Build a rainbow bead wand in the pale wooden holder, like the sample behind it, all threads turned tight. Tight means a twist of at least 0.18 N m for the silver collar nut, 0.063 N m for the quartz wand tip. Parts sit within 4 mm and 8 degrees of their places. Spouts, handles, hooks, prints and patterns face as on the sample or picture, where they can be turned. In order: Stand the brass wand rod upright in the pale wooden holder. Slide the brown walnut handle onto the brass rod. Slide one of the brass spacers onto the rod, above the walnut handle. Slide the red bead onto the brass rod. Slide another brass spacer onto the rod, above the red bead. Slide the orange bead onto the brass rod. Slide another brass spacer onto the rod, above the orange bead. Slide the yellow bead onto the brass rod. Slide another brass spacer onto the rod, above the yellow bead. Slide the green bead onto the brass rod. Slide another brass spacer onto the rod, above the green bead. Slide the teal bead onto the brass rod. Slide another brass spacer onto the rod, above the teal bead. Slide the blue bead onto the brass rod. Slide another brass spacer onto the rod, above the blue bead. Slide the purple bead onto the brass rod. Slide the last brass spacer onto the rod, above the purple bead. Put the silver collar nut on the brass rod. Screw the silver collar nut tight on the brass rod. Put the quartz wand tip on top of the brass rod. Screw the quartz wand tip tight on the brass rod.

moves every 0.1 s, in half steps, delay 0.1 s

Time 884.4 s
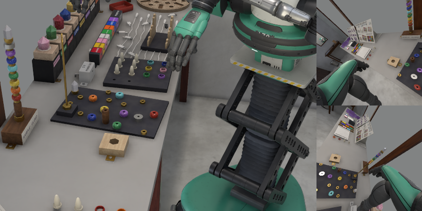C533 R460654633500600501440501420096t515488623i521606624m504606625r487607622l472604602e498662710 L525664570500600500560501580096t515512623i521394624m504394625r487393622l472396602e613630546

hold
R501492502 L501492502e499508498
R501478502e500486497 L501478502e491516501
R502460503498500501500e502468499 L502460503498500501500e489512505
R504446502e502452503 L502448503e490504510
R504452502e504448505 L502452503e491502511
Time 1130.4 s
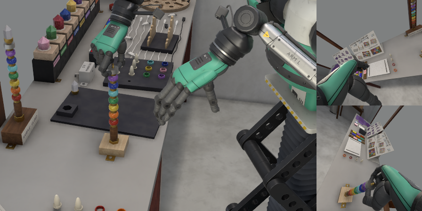C533 R478674558500600500441500419012t517528606i517565608m507545563r490543556l478542551e535610649 L522643471500600500597500523096t515512623i521394624m504394625r487393622l472396602e609628429

R502498499499578498500
R502498499500578500500
R502498499500576500500e483472453
R499498498500578500500
R502498499500578500500
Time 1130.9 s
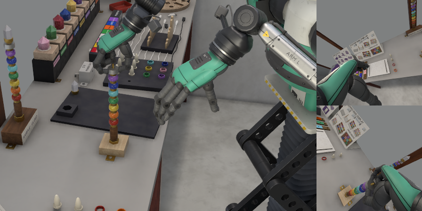C533 R478674559500600500402500481012t517528606i517565608m507545563r490543556l478542551e532601639 L522642471500600500597501523096t515512623i521394624m504394625r487393622l472396602e609627429

R502498499500578500500e478486432
R502498499500578500500
R500498497502578499500
R502498499500578497500e482498429
R502498499499576498500
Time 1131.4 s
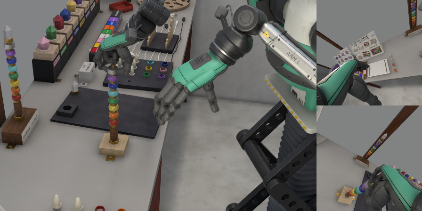C533 R478674559499600500409499542012t517528606i517565608m507545563r490543556l478542551e528599626 L522643471500600499597501523096t515512623i521394624m504394625r487393622l472396602e609627429

R502498499499560498500
R500500500500472500500
hold
R504498505
hold
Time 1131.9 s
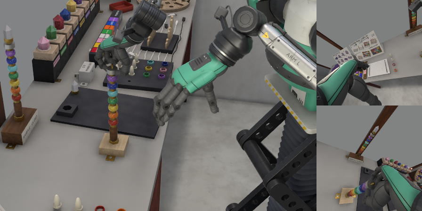C533 R478674559499600500416500555012t518528606i517565608m507545563r490543556l478542551e527600622 L522643471500600500597500523096t515512623i521394624m504394625r487393622l472396602e609627429

hold
hold
hold
hold
hold
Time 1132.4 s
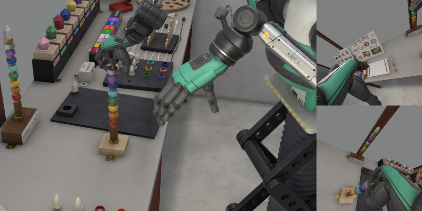C533 R478674558500600500416500555012t518528606i517565608m507545563r490543556l478542551e527600622 L522643471500600500597500523096t515512623i521394624m504394625r487393622l472396602e609627429

hold
R502498499502508499500
R502498499502516499500e497496480
R502500499502518499500
R500498500500518500500t501521489i505478487
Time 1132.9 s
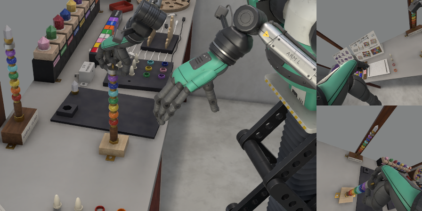C533 R479674559500600500419500559012t518528606i517565608m507545563r490543556l478542551e527600621 L522643471500600500597501523096t515512623i521394624m504394625r487393622l472396602e609627429

R500498500500518500500
R500498500500518500500
R500498500500518500500
R500498500500518500500
R500500500500518500500
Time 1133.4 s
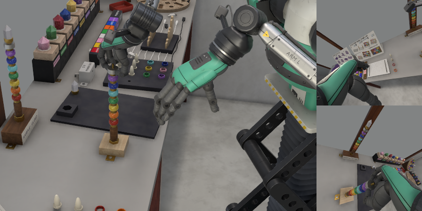C533 R479674559500600501430500571012t516528606i517565608m507545563r490543556l478542551e526600617 L522643471500600500597501523096t515512623i521394624m504394625r487393622l472396602e609627429

R501500502500518500500
R503498500500518500500
R500498500500520500500
R500500500500520500500
R500498500500518500500e500498483
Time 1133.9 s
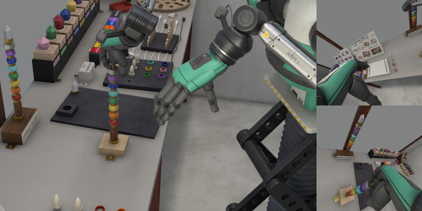C533 R479674558500600501442500582012t515528606i517565608m507545563r490543556l478542551e525602613 L522643471500600500597501523096t515512623i521394624m504394625r487393622l472396602e609627429

R503498500500518500500
R503498500500518500500
R501500502499518498500
R500500500500518500500
R503498500500520500500
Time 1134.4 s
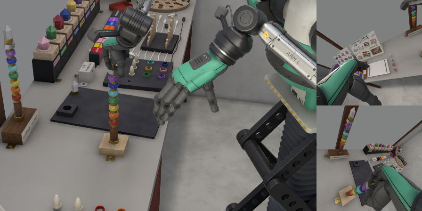C533 R479674558500600501456500590012t514528606i517565608m507545563r490543556l478542551e525602609 L522643471500600500597500523096t515512623i521394624m504394625r487393622l472396602e609627429

R503498500500518500500
R500500500500514500500
R500500500500510500500
R503498500500508500500t507521489
R503498500500506500500
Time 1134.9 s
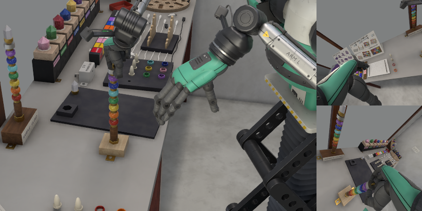C533 R479674558500600501468499595012t513529606i517565608m507545563r490543556l478542551e524604607 L522643471500600500597501523096t515512623i521394624m504394625r487393622l472396602e609627429

R500500500500506500500
R500500500500508500500
R501498502500512500500
R503500500500516500500
R502500499500514500500
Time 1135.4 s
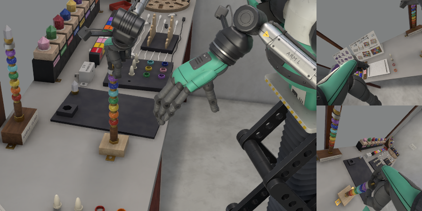C533 R479674558500600501474499596012t515528606i517565608m507545563r490543556l478542551e524605606 L522643471500600500597501523096t515512623i521394624m504394625r487393622l472396602e609627429

R500498500498510501500
R501498502498508501500
R501500502500508500500
R502500499500508500500
R502498499500506500500
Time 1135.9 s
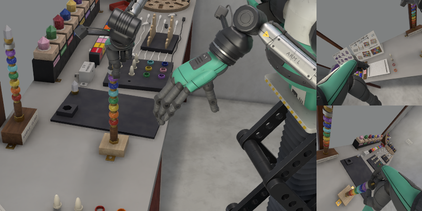C533 R479674558500600501483499598012t515528606i518565608m507545563r490543556l478542551e524606604 L522643471500600500597501523096t515512623i521394624m504394625r487393622l472396602e609627429

R503498500500506500500
R501500502500508500500
R500500500500508500500t506521489i504479488
R500498500500508500500
R503498500500508500500
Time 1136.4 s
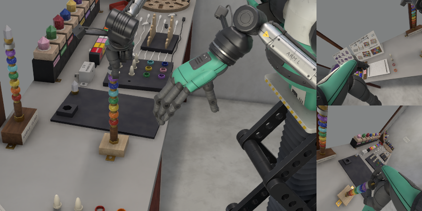C533 R479674558500600501487499599012t515528606i518565608m507545563r490543556l478542551e524606603 L522643471500600500597501523096t515512623i521394624m504394625r487393622l472396602e609627429

R500500500500508500500
R500500500500510500500
R500500500500516500500
R500500500500518500500e502502489
R500500500500518500500
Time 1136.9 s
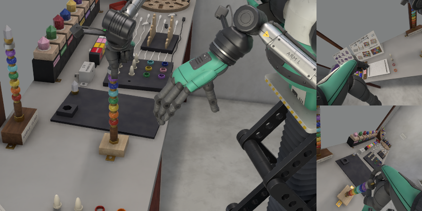C533 R479674558500600501496499600012t515528606i520565608m507545563r490543556l478542551e523607602 L522643471500600500597501523096t515512623i521394624m504394625r487393622l472396602e609627429

R500500500498514501500
R500498500497510500500t508521489i502478487
R501500502499508498500
R501500502500508500500
R502500499500508500500
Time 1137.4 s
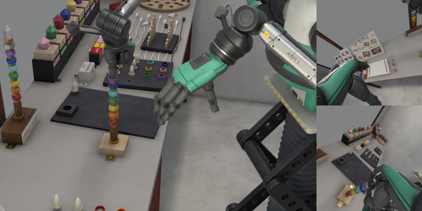C533 R479674558501600500507500600012t516528606i518565608m507545563r490543556l478542551e523608600 L522642471500600500597501523096t515512623i521394624m504394625r487393622l472396602e609627429

R500500500500508500500
hold
Rt507522489i504479488
hold
hold
